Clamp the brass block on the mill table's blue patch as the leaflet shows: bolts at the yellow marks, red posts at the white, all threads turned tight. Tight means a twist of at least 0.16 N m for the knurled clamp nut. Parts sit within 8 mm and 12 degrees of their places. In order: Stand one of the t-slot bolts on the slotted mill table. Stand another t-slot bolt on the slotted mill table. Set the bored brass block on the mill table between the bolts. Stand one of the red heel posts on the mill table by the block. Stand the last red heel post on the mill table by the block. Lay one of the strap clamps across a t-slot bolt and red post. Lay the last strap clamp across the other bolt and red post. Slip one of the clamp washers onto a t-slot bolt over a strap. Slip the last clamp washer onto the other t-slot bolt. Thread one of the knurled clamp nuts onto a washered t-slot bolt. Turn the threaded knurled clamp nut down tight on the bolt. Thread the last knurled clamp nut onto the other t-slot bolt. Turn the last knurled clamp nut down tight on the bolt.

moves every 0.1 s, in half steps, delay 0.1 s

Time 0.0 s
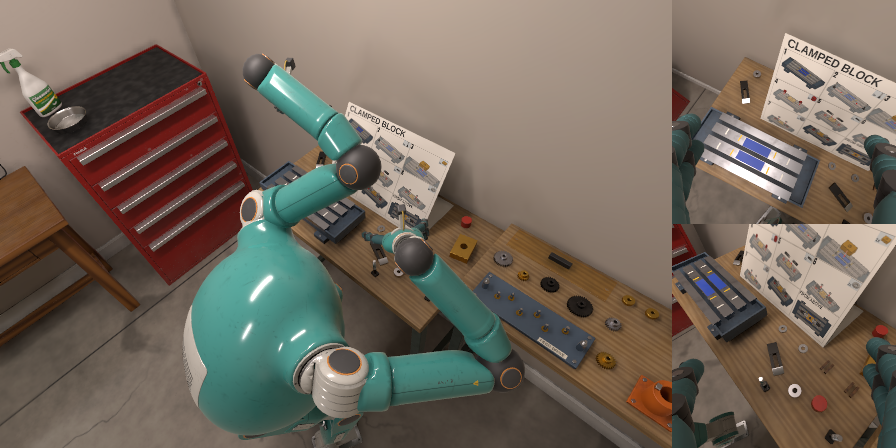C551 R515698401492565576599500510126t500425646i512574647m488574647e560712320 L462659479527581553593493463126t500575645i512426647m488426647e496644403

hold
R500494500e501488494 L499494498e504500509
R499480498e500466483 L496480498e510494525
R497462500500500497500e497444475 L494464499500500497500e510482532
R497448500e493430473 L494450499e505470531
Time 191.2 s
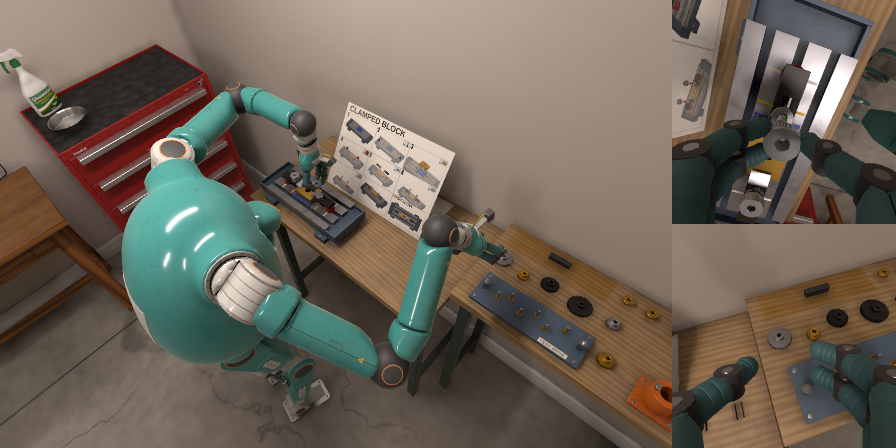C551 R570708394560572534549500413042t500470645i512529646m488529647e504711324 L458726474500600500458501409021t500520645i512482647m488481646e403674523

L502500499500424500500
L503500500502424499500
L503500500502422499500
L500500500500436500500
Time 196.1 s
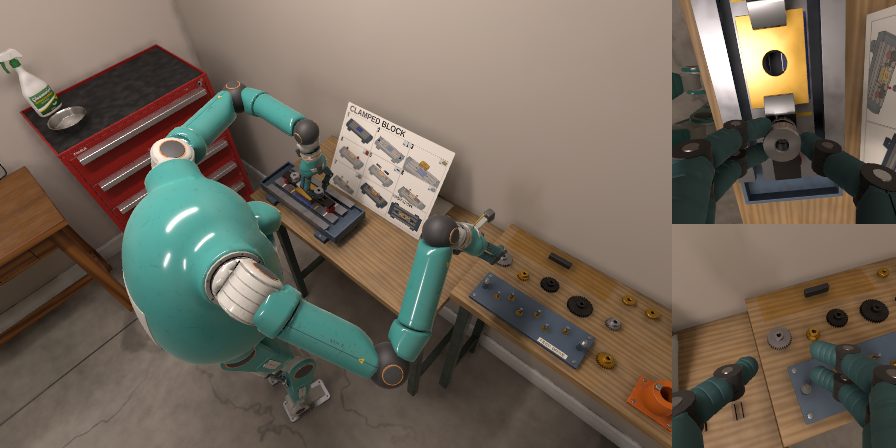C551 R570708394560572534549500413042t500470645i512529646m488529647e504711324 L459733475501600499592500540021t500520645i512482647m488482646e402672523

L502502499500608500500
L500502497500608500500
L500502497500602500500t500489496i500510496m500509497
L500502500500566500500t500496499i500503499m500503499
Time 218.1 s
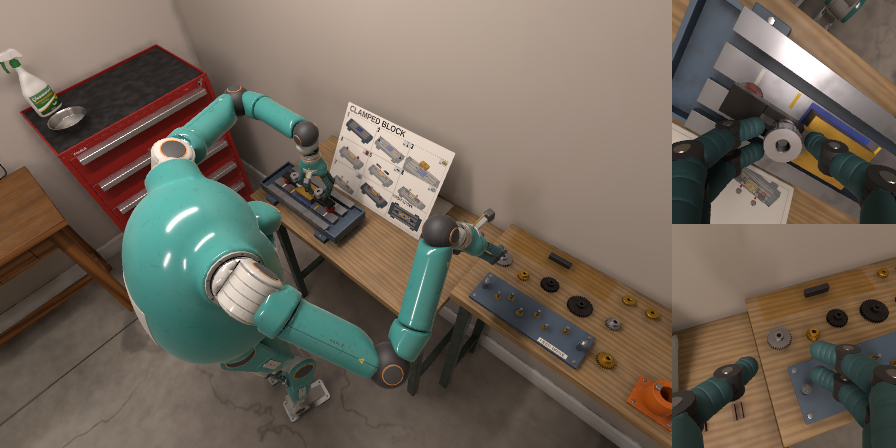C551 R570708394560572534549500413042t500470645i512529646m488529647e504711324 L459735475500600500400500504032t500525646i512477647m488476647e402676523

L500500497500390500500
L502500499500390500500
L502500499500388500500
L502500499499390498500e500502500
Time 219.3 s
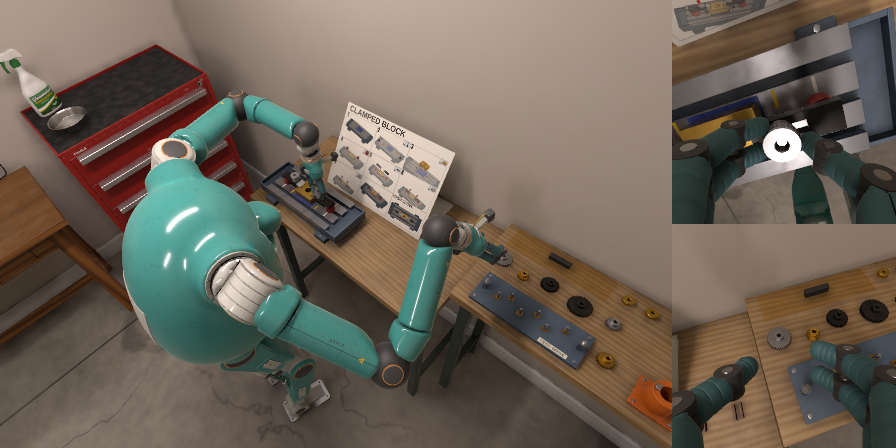C551 R570708394560572534549500413042t500470645i512529646m488529647e504711324 L459734474501600499541499409024t500521646i512481647m488480647e402680523

Lt500475488i500520492m500519492
Lt500466480i500527487m500526487
Lt500467481
Li500528487m500527488
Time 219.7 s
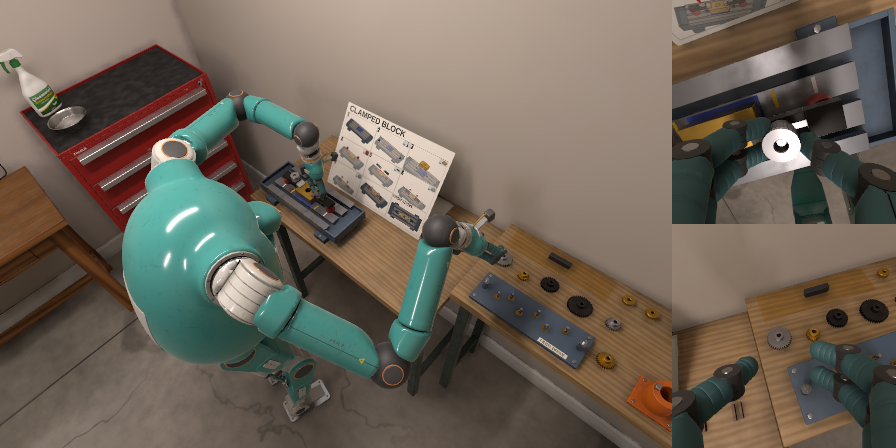C551 R570708394560572534549500413042t500470645i512529646m488529647e504711324 L459735474501600499541499409020t500518645i512482647m488482647e402680523

hold
L498500501500528500500
L498500501500572500500
L497500500500600500500e501486502
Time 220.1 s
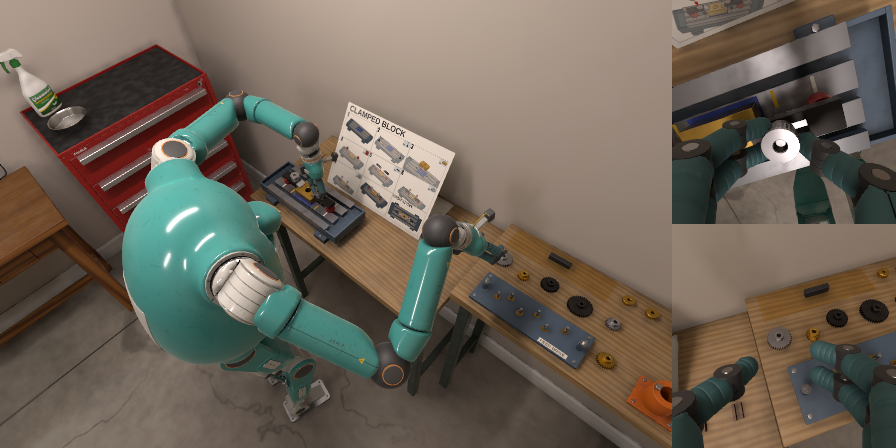C551 R570708394560572534549500413042t500470645i512529646m488529647e504711324 L459735474501600499526499404019t500518645i512482647m488482647e402680523

L497500500500608500500
L499500498500610500500
L500500500500612500500t500471485i500526488m500525489
L498500501500612500500t500476489i500522491m500520491
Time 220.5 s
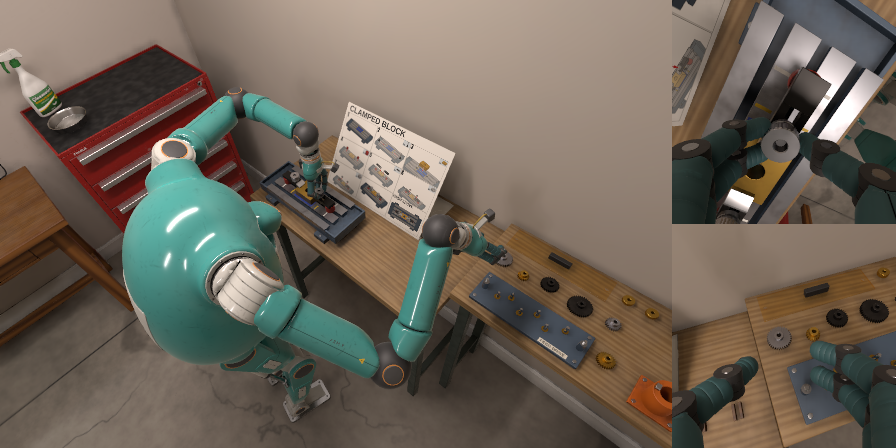C551 R570708394560572534549500413042t500470645i512529646m488529647e504711324 L459735474501600499449500414019t500518645i512482647m488482647e402678523

L498502501500610500500t500477490i500521492m500520492
L498502501500610500500
L500502503501612502500
L500502503501612502500e500488500
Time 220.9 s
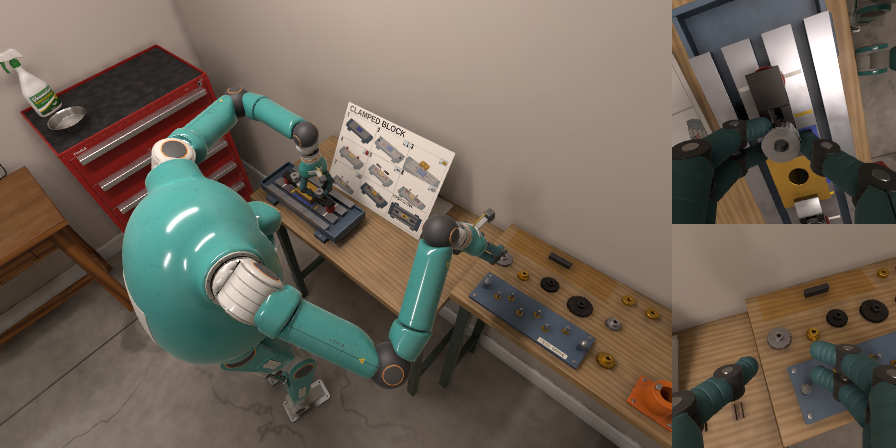C551 R570708394560572534549500413042t500470645i512529646m488529647e504711324 L459735474501600499402501478020t500519645i512482647m488482647e401677523

L500502503500610500500t500474488i500522491
L500502503500612500500t500471486i500524489m500523490
L500502503500610500500t500476489i500521491m500519492
L501502502500610500500t500473487i500523490m500522491
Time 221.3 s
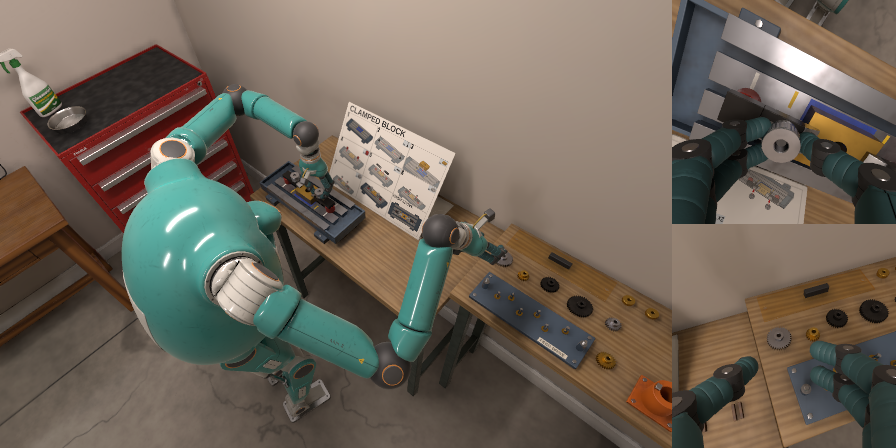C551 R570708394560572534549500413042t500470645i512529646m488529647e504711324 L459735475501600499417501556020t500518645i512482647m488482646e401675523

L501502502500610500500t500470484i500526488m500524489
L500502500500582500500t500467482i500528487m500526488
L498502501501540502500
Li500529486
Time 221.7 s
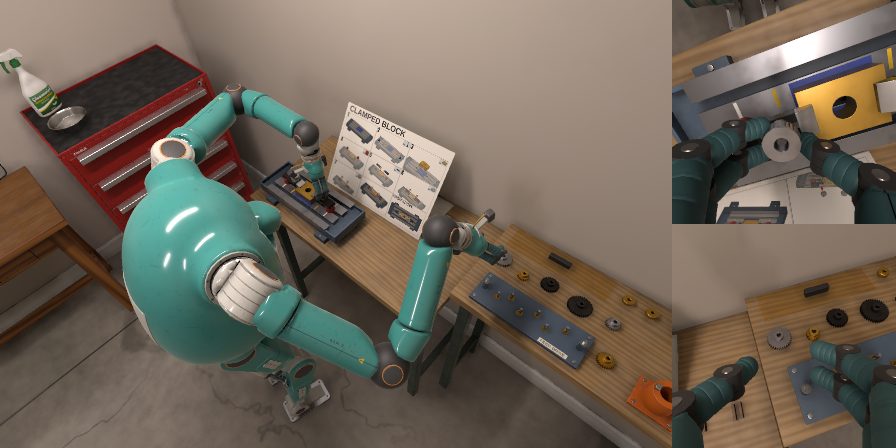C551 R570708394560572534549500413042t500470645i512529646m488529647e504711324 L459735475501600499469502595019t500518645i512481647m488483646e401675523

hold
hold
L500502500502528499500
L500502500502550499500
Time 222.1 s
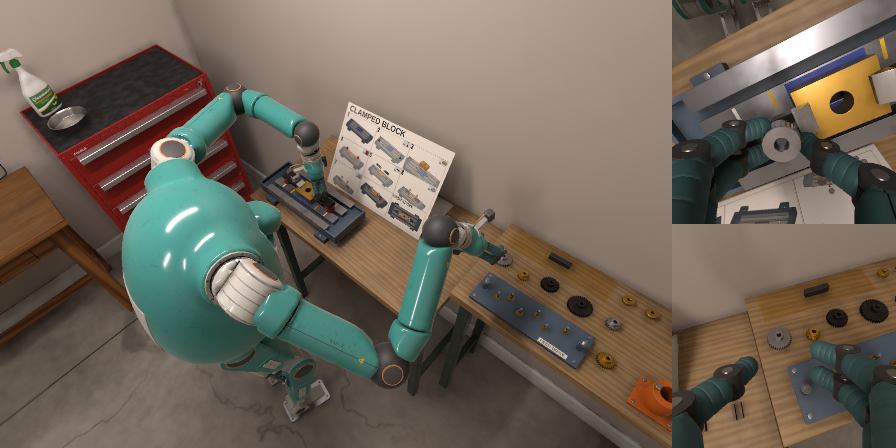C551 R570708394560572534549500413042t500470645i512529646m488529647e504711324 L459735475500600499473501596019t500518645i512482647m488483646e401675523

L500502500500538500500
hold
hold
hold
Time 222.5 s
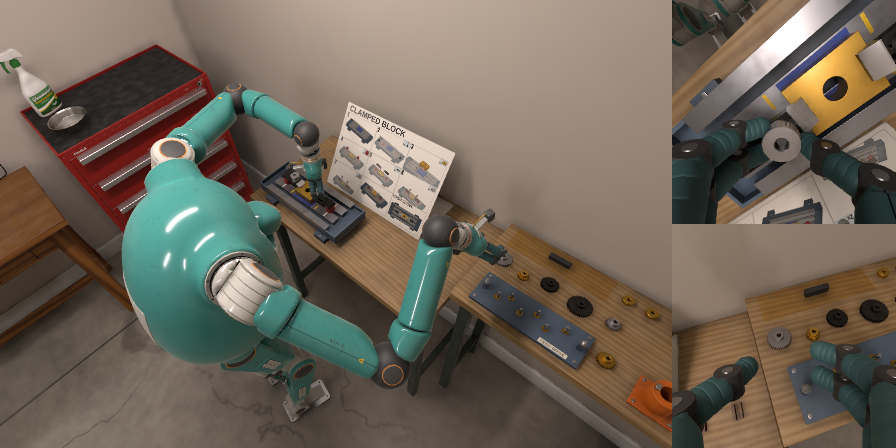C551 R570708394560572534549500413042t500470645i512529646m488529647e504711324 L459735475500600499495501600021t500519645i512481647m488482646e402675523

Lt500482493i500515495m500513496
Lt500499500i500501500m500501500
Lt500501500i500499500m500499500
Lt500502500i500498500m500498500
Lt500503500i500497500m500497500
Lt500506500i500494500m500494500
Lt500506500m500493500
Lt500504500m500495500
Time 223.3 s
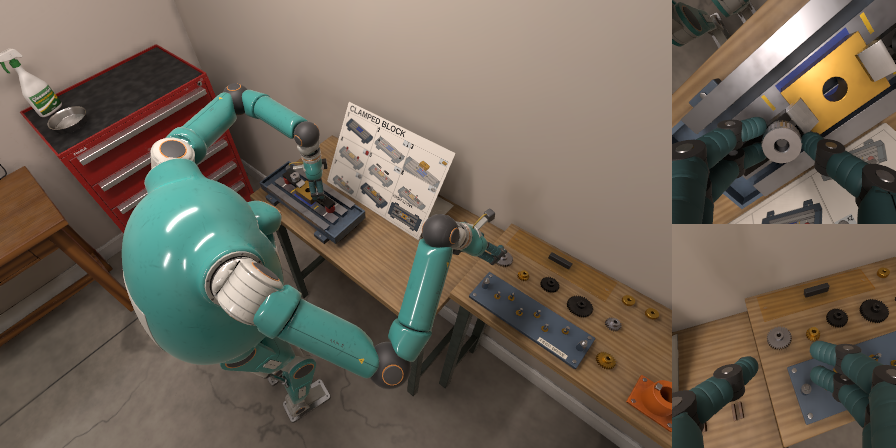C551 R570708394560572534549500413042t500470645i512529646m488529647e504711324 L459735475500600499495501600031t500525646i512476647m488477647e402675523

Lm500498500
hold
hold
Li500501500
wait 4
L500498500
L501494502t500495500i500505500m500504500
Lt500494500i500506500m500505500
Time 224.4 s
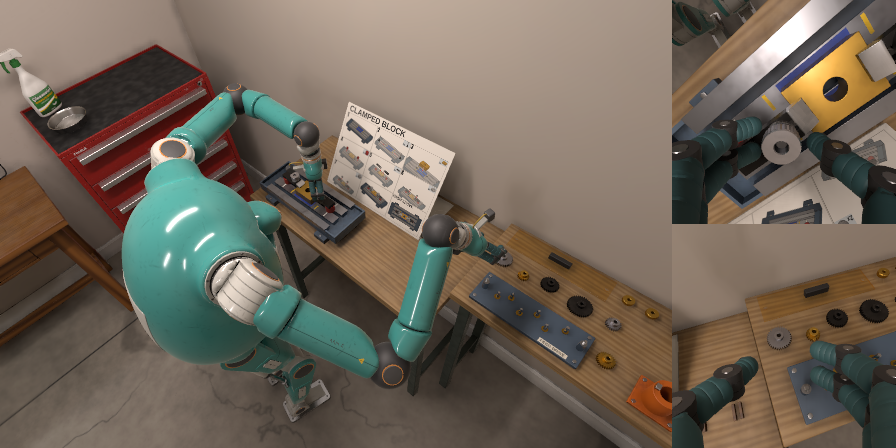C551 R570708394560572534549500413042t500470645i512529646m488529647e504711324 L459735475500600499495501600036t500527646i512474647m488474647e402674523

Lt500494500i500506500m500505500
Lt500494500i500506500m500505500
Lt500494500i500507499m500505500
Lt500499499i500502499m500501500
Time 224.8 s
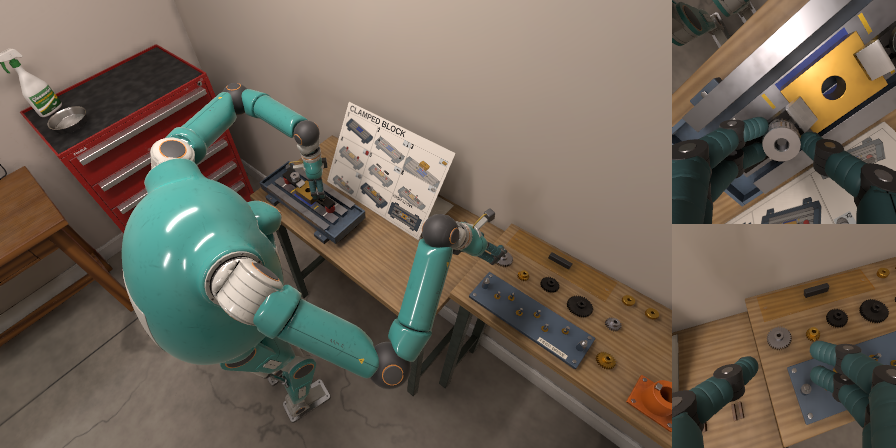C551 R570708394560572534549500413042t500470645i512529646m488529647e504711324 L459734475500600499495501600024t500521646i512480648m488480647e402674523

Lt500487495i500511496m500509497
Lt500474487i500521491m500519492
Lt500466481i500528487m500526488
hold
Li500528487
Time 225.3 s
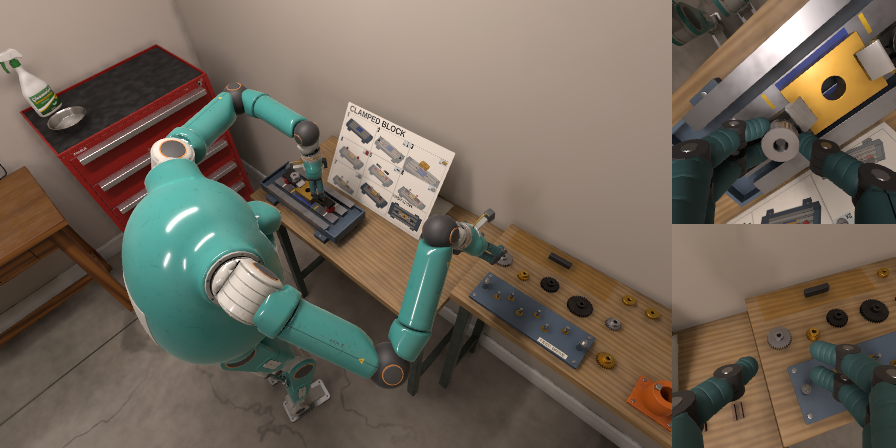C551 R570708394560572534549500413042t500470645i512529646m488529647e504711324 L459735475500600499495501600020t500518645i512481647m488481646e402674523

hold
L500500500t500469483i500529487
L500502500
L500504500
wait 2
L500502500500538500500e503492500
L502502499500572500500
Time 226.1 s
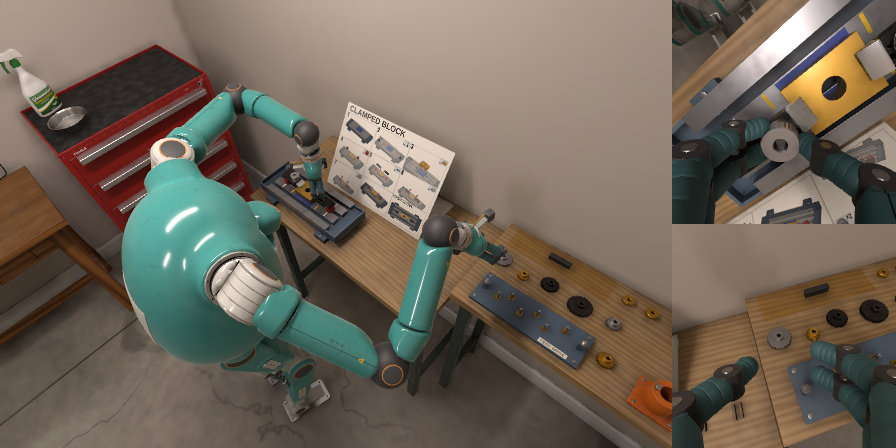C551 R570708394560572534549500413042t500470645i512529646m488529647e504711324 L459735475500600499498501600019t500518644i512481647m488481646e402674523

L502502499500556500500
hold
hold
hold
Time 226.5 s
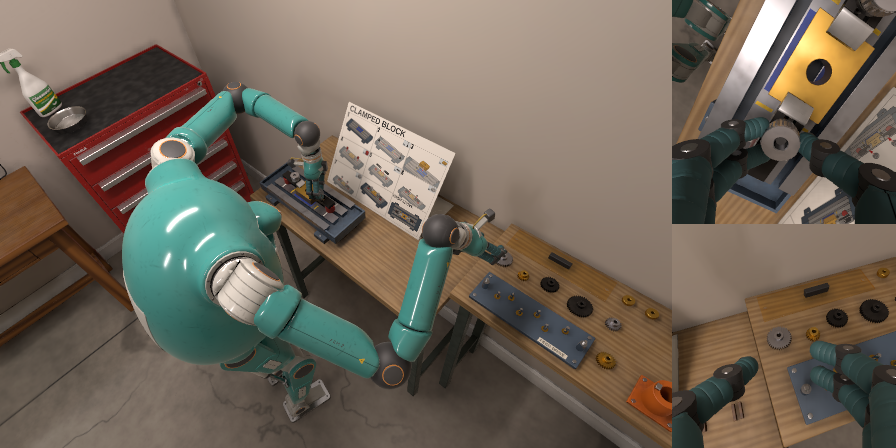C551 R570708394560572534549500413042t500470645i512529646m488529647e504711324 L459735475500600499528501596019t500518645i512481647m488483645e402673523

L500502500502516499500
L500502500502528499500
L498502501500520500500i500530486m500522491
hold
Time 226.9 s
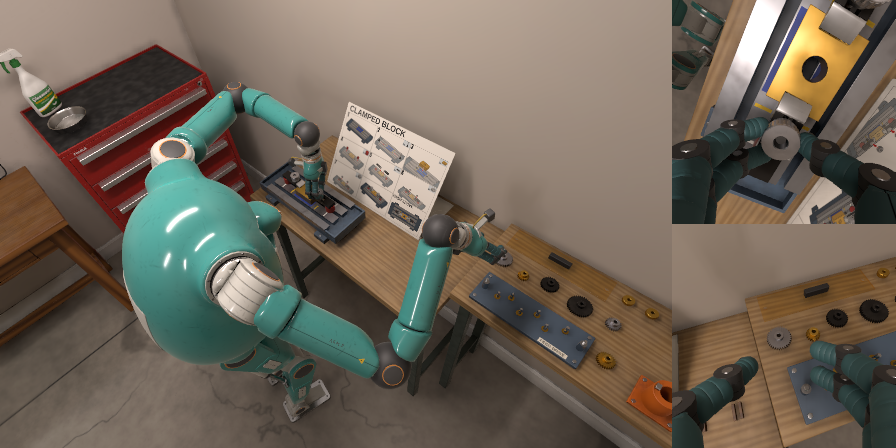C551 R570708394560572534549500413042t500470645i512529646m488529647e504711324 L459735475501600500539500592019t500518645i512480647m488484645e402673523

hold
hold
L498502501500504500500
L500502500500516500500
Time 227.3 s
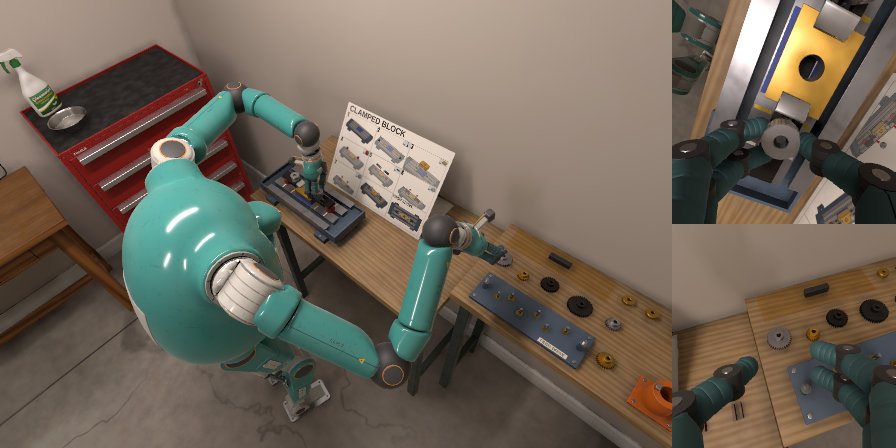C551 R570708394560572534549500413042t500470645i512529646m488529647e504711324 L459735475500600499540501591019t500518645i512480647m488484645e402673523

L500502500500526500500
L498502501500520500500
Li500532485m500517492
hold
